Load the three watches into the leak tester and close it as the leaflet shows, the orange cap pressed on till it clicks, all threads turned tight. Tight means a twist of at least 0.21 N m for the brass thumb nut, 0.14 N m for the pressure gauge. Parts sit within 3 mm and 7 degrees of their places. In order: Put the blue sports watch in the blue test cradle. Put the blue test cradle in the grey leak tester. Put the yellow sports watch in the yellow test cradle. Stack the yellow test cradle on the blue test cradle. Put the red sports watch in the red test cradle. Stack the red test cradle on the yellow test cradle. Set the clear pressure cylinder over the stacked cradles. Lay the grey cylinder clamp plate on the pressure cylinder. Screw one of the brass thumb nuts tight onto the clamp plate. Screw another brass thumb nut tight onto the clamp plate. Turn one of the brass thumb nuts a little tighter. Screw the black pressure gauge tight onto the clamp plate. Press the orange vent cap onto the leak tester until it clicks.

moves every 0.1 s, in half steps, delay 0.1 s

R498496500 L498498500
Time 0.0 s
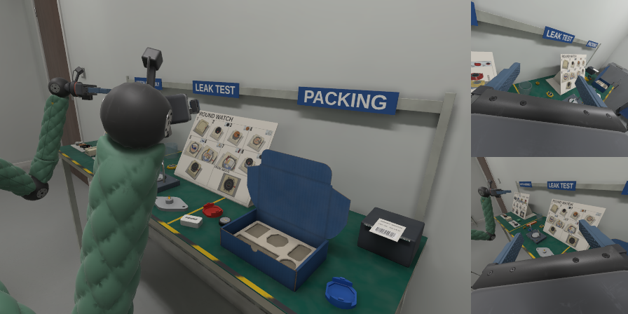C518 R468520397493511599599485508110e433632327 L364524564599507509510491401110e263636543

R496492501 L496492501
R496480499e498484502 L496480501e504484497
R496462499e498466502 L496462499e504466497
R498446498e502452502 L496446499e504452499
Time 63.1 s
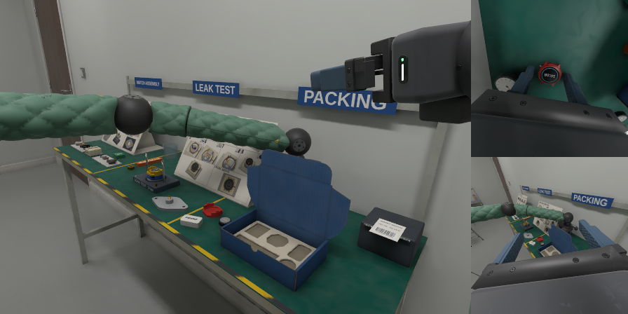C518 R541499334480511597597485521110e516611260 L552607456500600500434500425060e426530448

L498496500500500500474
hold
L496496499
hold
L496494499
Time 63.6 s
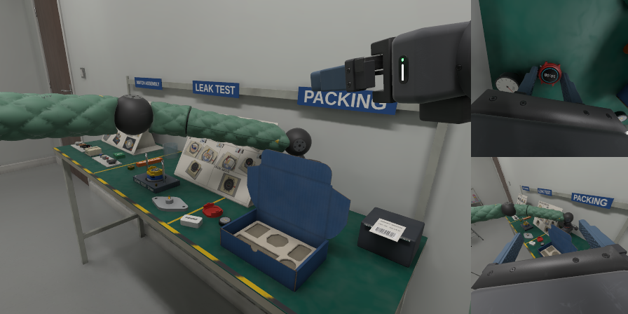C518 R541499334480511597597485521110e516611260 L552607456500600500434500425046e426530448

L491482493
L481464485500502498500
L468436477500506498500
L455414473500508500500
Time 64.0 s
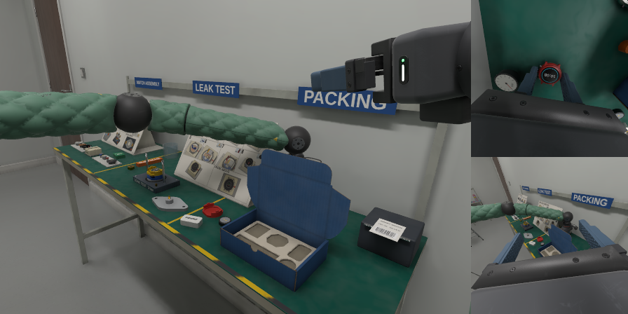C518 R541500334480511597597485521110e516611260 L550604454500600500434500425046e424528450

Re496502503 L441400471498508502500e465446534
L427396473498510500500
L413404488500510500500
L398422498500510502500
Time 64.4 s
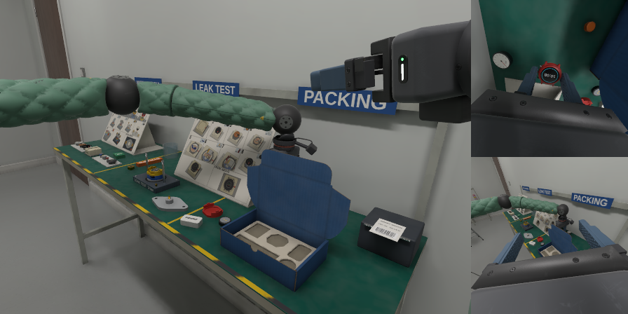C518 R541499334480510597597485521110e516611260 L539586449501600500429501429046e413515461

L385446502498510502500
L374472500498510500500
L373504494498510500500
L374526486498510502500
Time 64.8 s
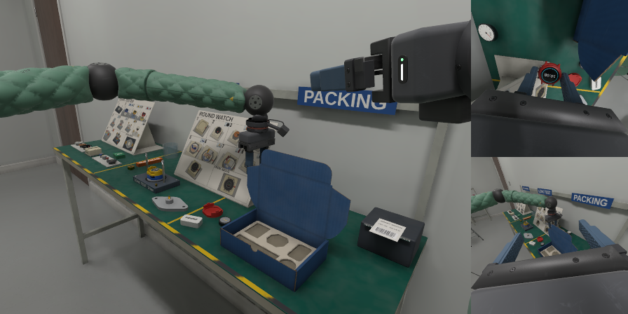C518 R541499334480511597597485521110e516611260 L518575448501600501425501434046e393508474

L382550483498510502500
L398566482500510502500e436532529
L421582486500510502500e455538519
L446584490500510500500e477542510
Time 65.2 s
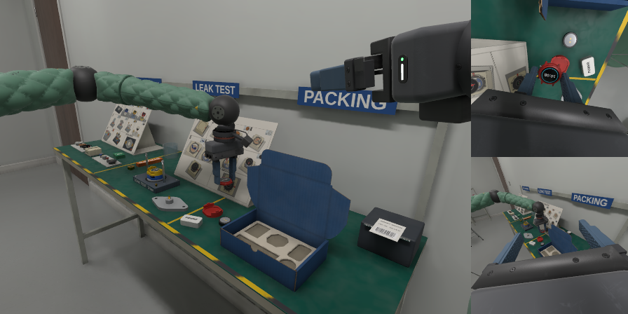C518 R541499334480511597597485521110e515611260 L494584445500600500420501440046e374511483

L469570495498506500500
L486546498
L496518499
hold
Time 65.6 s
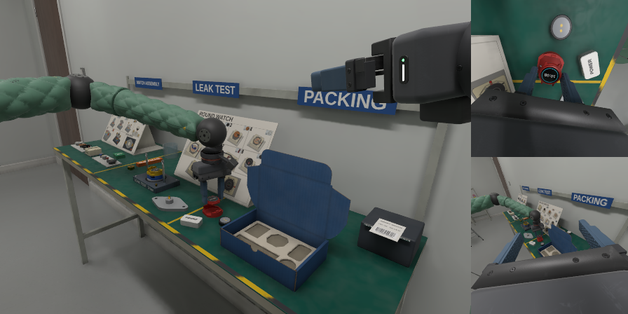C518 R541499334480511597597485521110e517611260 L487598444500600500417500444046e369517485

hold
hold
hold
hold
hold
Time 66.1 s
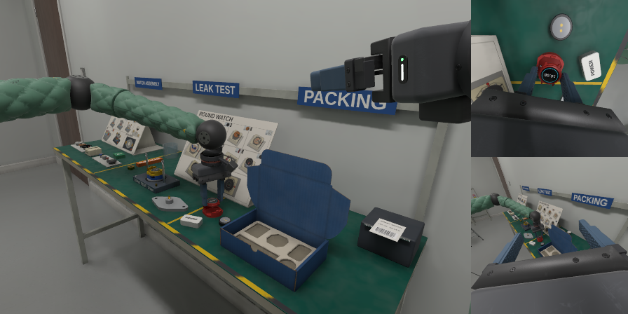C518 R541499334480511597597485521110e516611260 L487599444500600500418500443046e369518485

L498510500500502500500
L498522500
L498526500
L498520500
L498514500
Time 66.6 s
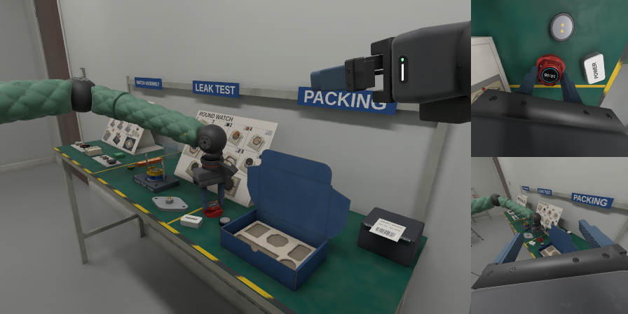C518 R541499334480511597597485521110e516611260 L487603444500600500417500444046e370520484

L498510500
hold
hold
hold
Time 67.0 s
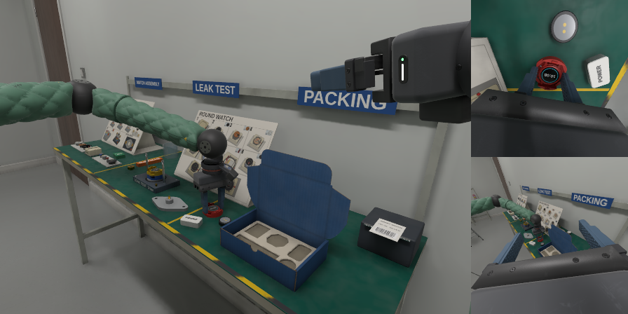C518 R541499334480511597597485521110e517611260 L487606444500600500417500444046e370522484

L496498501500500500534
hold
hold
hold
L498496498
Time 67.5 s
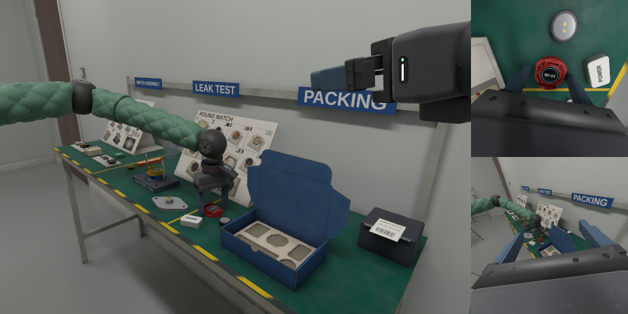C518 R541499334480511597597485521110e516611260 L487606444500600500417500444080e370522484

hold
L495490497500498500500
L491480491498494498500
L490474487491478491500
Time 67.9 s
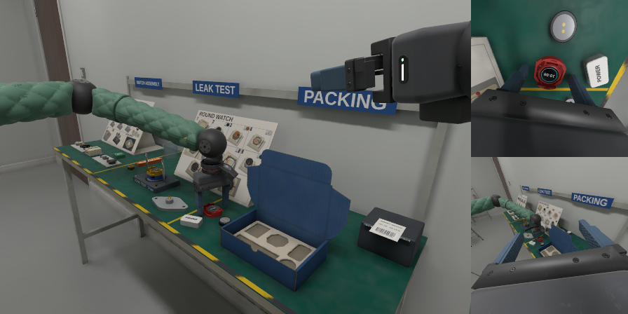C518 R541499334480511597597485521110e517611260 L487605444500600500418500443080e370521484

L496478486483454482500
L501486492475432474500
L503488493475424468500e439536514
Re498502502 L506486497480420463500
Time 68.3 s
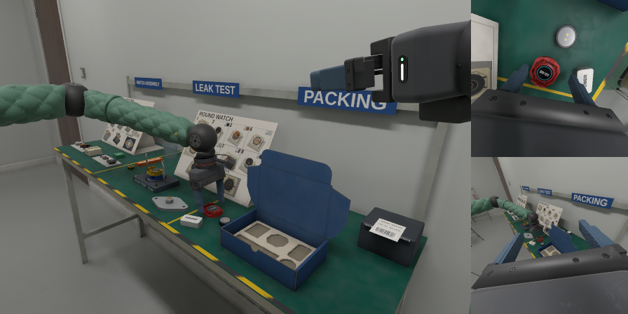C518 R541499334480511597597485521110e517611260 L486602442515598490442500418080e362524487

L508484497485422460500
L506490501490424461500
L507482505496428460500
L501486506500430462500e476540500
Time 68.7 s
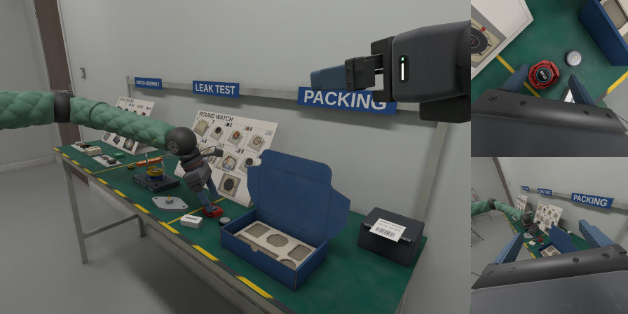C518 R541499334480511597597485521110e517611260 L488599442545589498494501400080e348531489

L499486506504432463500
L500486510509436468500
L500488510512442472500
L497484509510454476500
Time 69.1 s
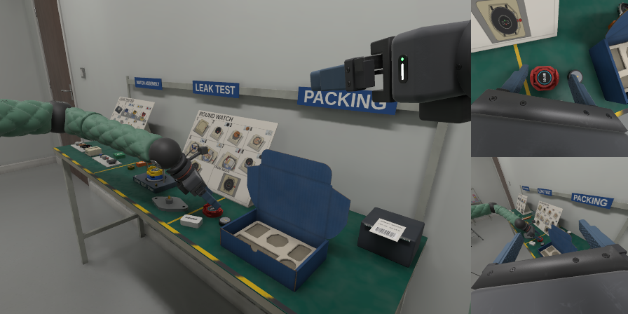C518 R541499334480511597597485521110e516611260 L489597443560575526540500408080e345540489

L493486509508472485500e517522493
L495486509505486493500
hold
hold
